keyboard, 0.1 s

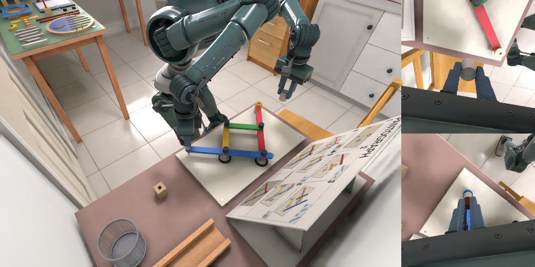R -44 556 462, 0 100 0, 1 0 100, 8. L 302 497 638, 0 100 0, -64 0 77, 26. Base. Camera 634, 0 75 67, 100 0 0

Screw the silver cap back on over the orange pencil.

R> z18 L> x26
